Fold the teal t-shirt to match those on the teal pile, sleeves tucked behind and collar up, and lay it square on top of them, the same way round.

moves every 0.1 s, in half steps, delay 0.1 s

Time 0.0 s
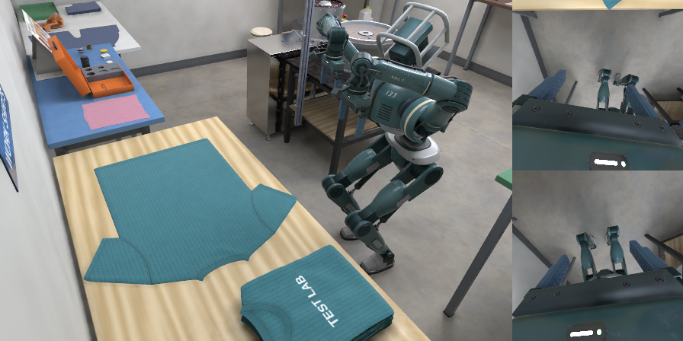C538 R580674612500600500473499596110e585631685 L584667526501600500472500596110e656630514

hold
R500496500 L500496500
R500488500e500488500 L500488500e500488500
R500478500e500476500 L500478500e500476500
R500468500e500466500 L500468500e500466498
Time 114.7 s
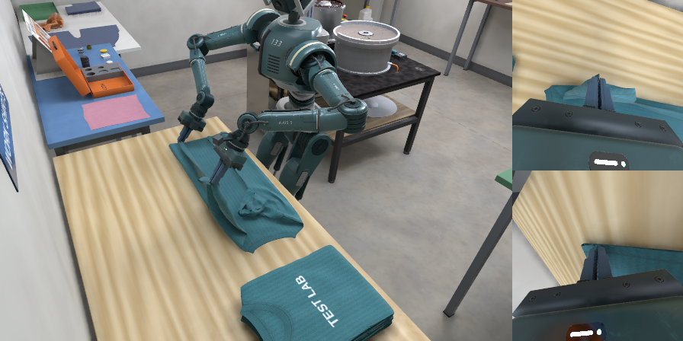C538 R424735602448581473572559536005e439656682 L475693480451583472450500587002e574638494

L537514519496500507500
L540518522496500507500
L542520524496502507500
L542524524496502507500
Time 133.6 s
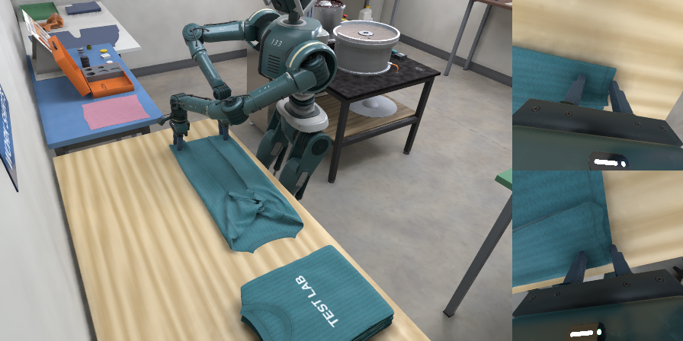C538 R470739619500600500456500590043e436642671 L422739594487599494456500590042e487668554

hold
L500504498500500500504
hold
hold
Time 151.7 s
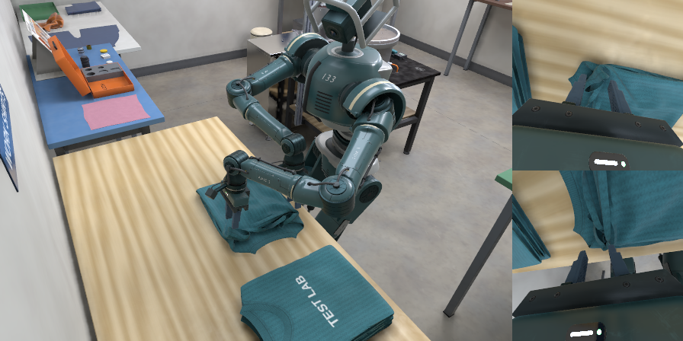C538 R537719488507599485456517588038e490652556 L487718463494599489456507590041e554658430

B507472500
B506477500
B505484500
B503491500
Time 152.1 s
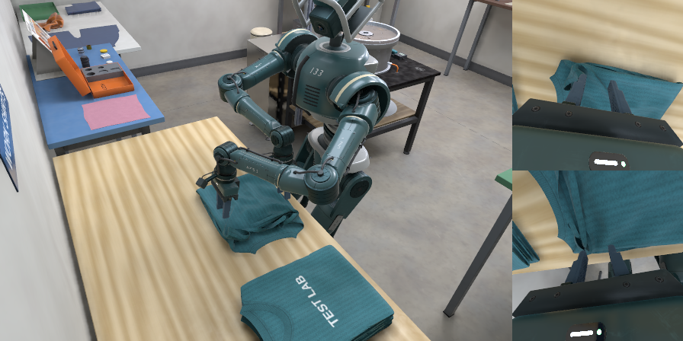C538 R530719499507599484456517588038e482652567 L480718473494599489456507590041e547658440

hold
hold
hold
hold
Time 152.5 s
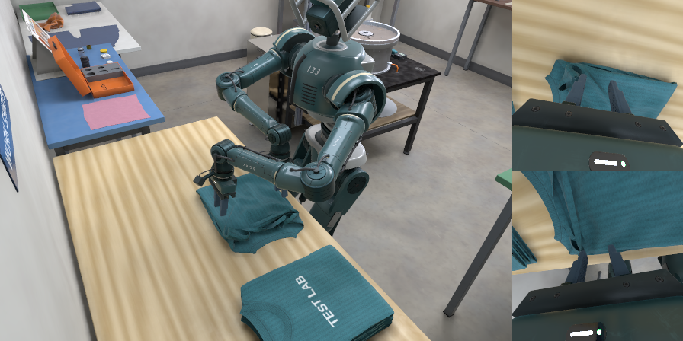C538 R529719500507599485456517588038e481652568 L478718475494599489456507590041e545658442

hold
hold
hold
R495496511500514498500 L499498506
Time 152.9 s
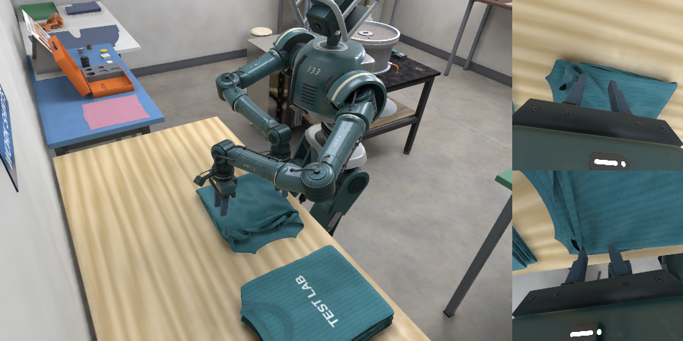C538 R529719500507599485456517588038e481652568 L479718475494599489456507590041e546658442

R493494521501528496500 L496496509
R490494524501534494500 L495496513
R490494524503532495500 L495496513
R491494522503532497500 L494496515
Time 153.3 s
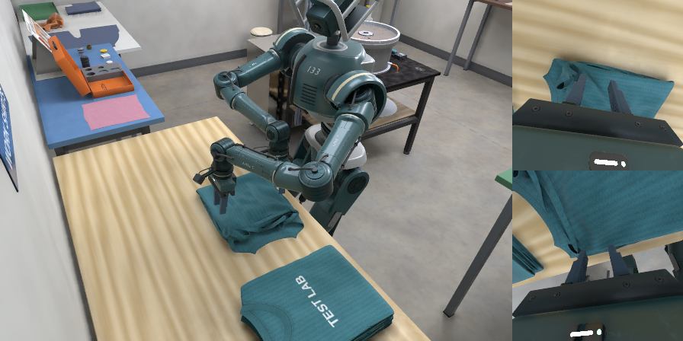C538 R527718505507598484475517595038e478652572 L478718477494599489456507590041e544658443

R493494523501532496500 L494496515
R493494523501532496500 L494496515498500500500
R490494524503532497500 L494494517
R491496522503532497500 L493494519
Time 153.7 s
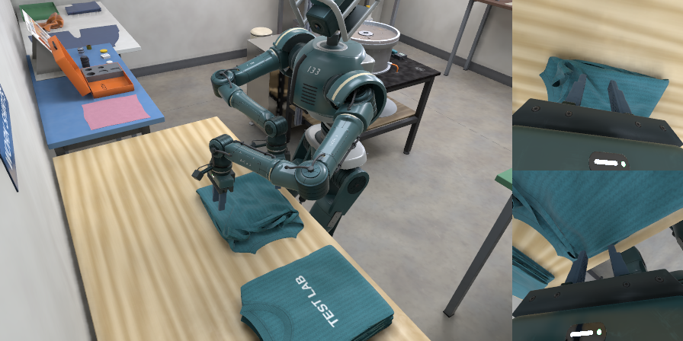C538 R525717510506598484499517599038e476653576 L476717480494599488456508590041e542658444

R491496521503530497500 L492496517
R491496521501530494500 L492496519
R491496522501532494500 L491496521498498500500
R493498523501532496500 L493496519
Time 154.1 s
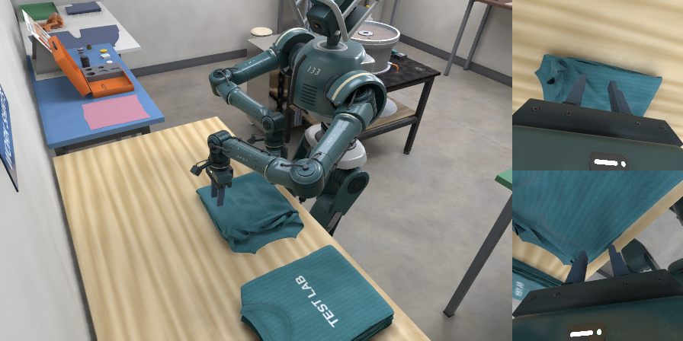C538 R523716514506598484523515596038e474654581 L475716484494599488456508589041e539658446

R493498521503532497500 L493496519
R493498519503532497500 L493498519
R493498519501530496500 L491498521
R491498521501530496500 L491498522
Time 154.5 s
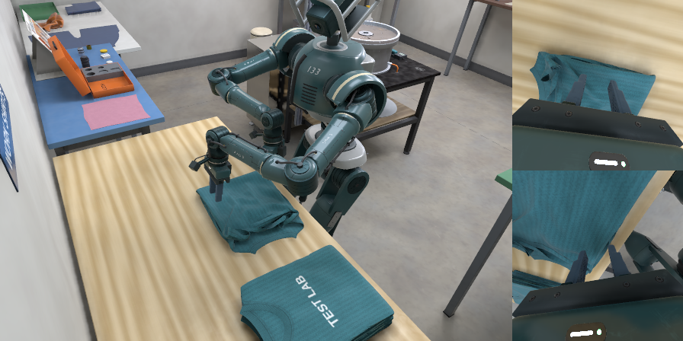C538 R522715519504599484546513588038e472655585 L473715489494599487455509589041e536659449

R492498519501530496500 L491498522499500498500
R492500519501532496500 L493498523
R492500519501532494500 L493500521
R492500519501532494500 L491500521
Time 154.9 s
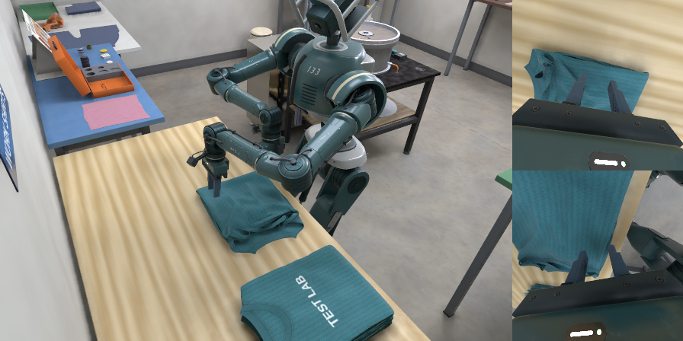C538 R520715523504598483565510575038e471657590 L471715493495599487455510589041e532659453

R494500517501532496500 L491500522
R494500517501532496500 L491500522498500500500
R492502517501532496500 L493500521
R492502517501530496500 L493502521
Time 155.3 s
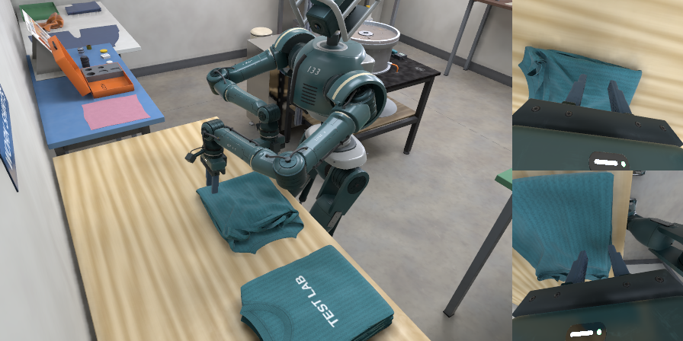C538 R518715527503598483582507557038e470659595 L469715498496599486455511589041e528660456

R492502517501530496500 L491502521500498500500
R494502517501532496500 L491504521
R494502517501532496500 L491504521498500500500e484494517
R494504515501532494500 L493504521
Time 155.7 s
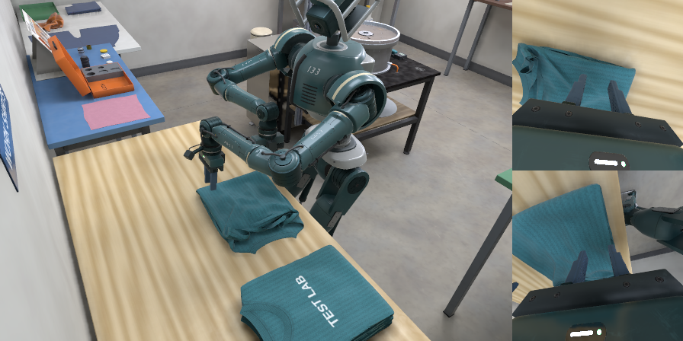C538 R517715530502598483593504536038e470661599 L468715502496599485455511588041e526660460

R492504515501530494500 L492504519
R492504515501530496500 L493506519
R494504515501532496500 L493506519498498500500
R495504513501532496500 L492506517
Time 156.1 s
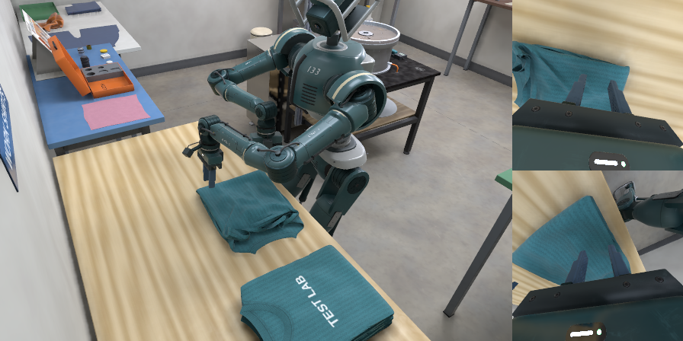C538 R516716534502598483599501514038e470664603 L466716507496599485455512588041e523660463

R495504513499532496500 L492506517
R493506513499532496500 L492506517
R493506513501530496500 L494508515
R495506513501530496500 L494508515499500498500
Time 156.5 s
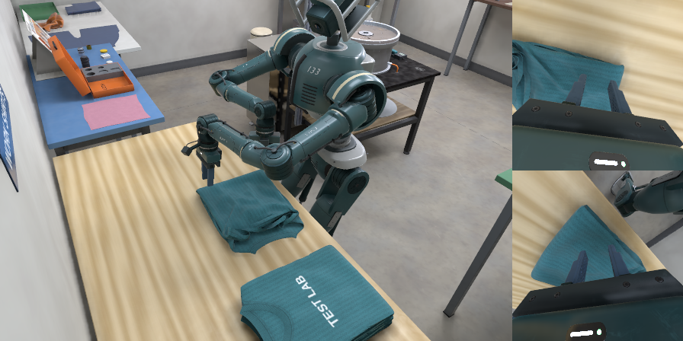C538 R514717537501598482599497489038e471667608 L464718510496599484454513588041e520661467

R495506513499532496500 L494508515
R495506513499532496500 L492508515
R493508511501530496500 L493508513
R493508511501530496500 L495508511
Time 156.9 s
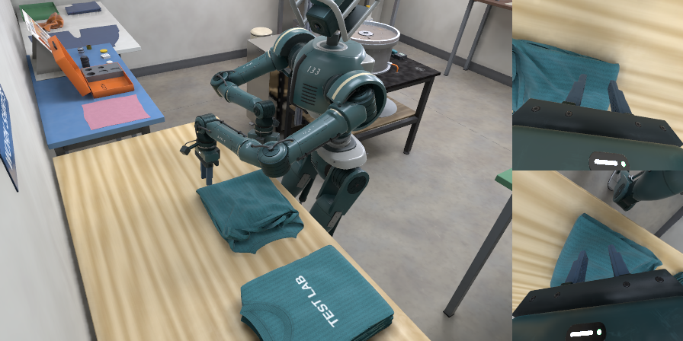C538 R513718539500598482594494466038e472670612 L463720513497599483454514588041e518661471

R495508511499532496500 L495510513
R496508509499532496500 L495510513498500500500
R496508509499532494500 L495508511
R494508509499532494500 L496508509
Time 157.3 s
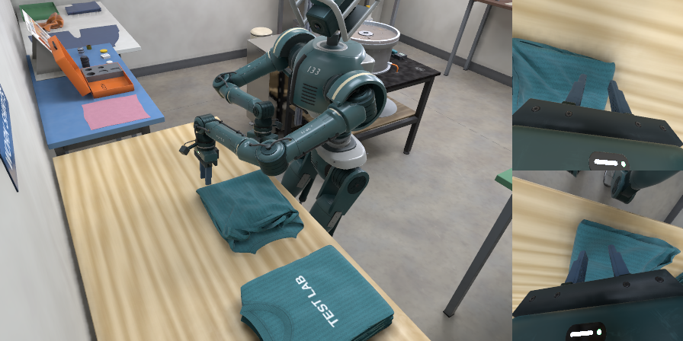C538 R512720541499598482583491445038e474673615 L462722516498598482454515588041e517662474

R495510511499530496500 L496508509
R496510509499530496500 L496508509
R496510509499532496500 L496508509
R494510509501532496500 L496508507
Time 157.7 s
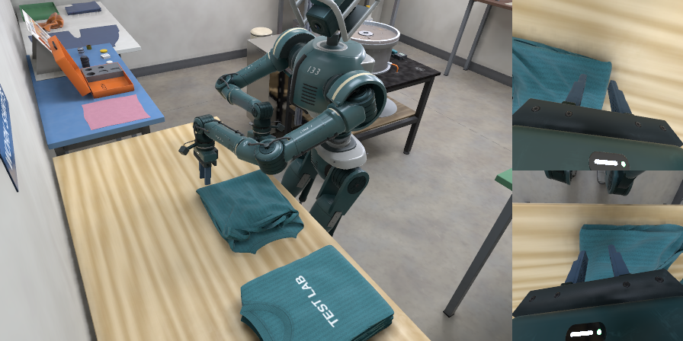C538 R511722543499598481567487427038e476676619 L461723518498598482454515588041e516663476

R496510509501532496500 L497506505498498500500
R496512507499532496500 L497506505
R497512505499528496500 L499506506500500500500
R497506503499518498500 L499504504
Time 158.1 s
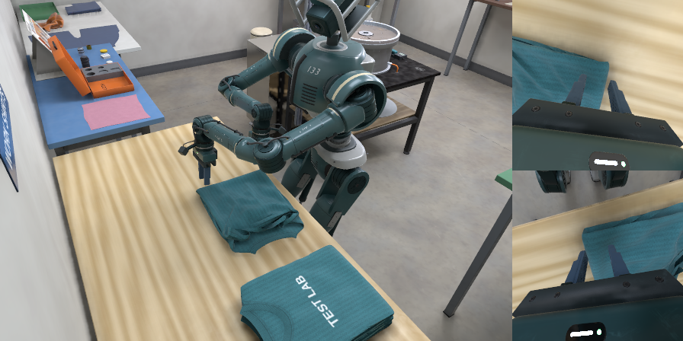C538 R510725545497598482548485413038e479680622 L460725519498598481454516587041e516663479

hold
R500500500500500500500
hold
R500502500 L500502500
R498514501 L500514500
R498528501498500500503 L500528498498500500500
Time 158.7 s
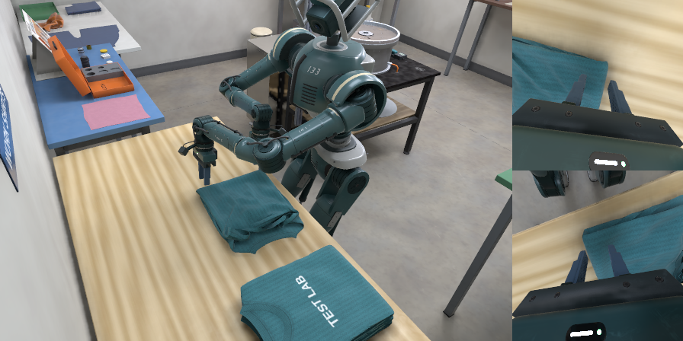C538 R510725546497598481543484411038e480681623 L460725520498598482454515587041e516664479

R500532502 L500534498498498500500
R499532504 L500534498498498500500
R499528504498500500500 L500530498
R500526502 L500528500
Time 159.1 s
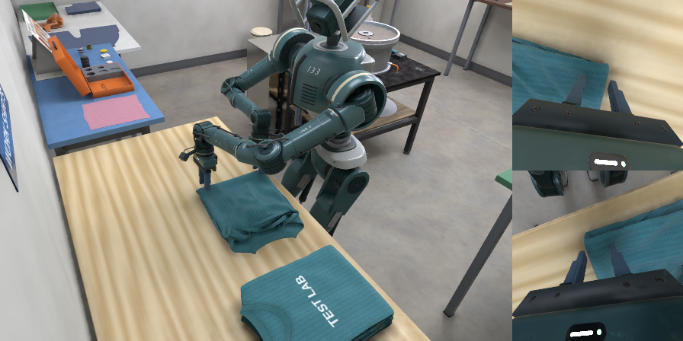C538 R509731546497598481543484411041e481682626 L460732519499598480453517587041e516667481

R500524502 L500524500
R498522501 L500522498498498500500
R498518501498500500500 L500518498
R500514502 L500516500
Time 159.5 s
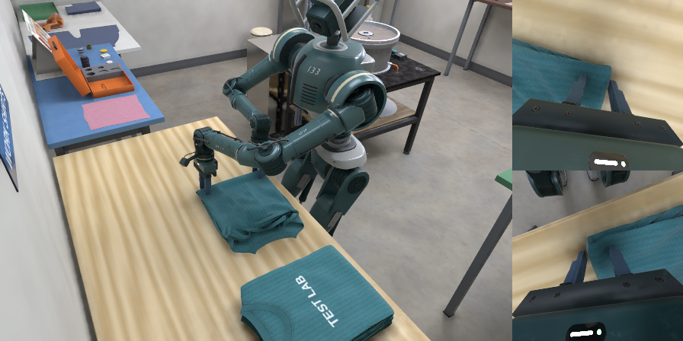C538 R509737546498598480543483411042e483684627 L460737519499598479453518586041e517669483

R500510502 L500510500
L500508500
R500508502
L500506500500500498500
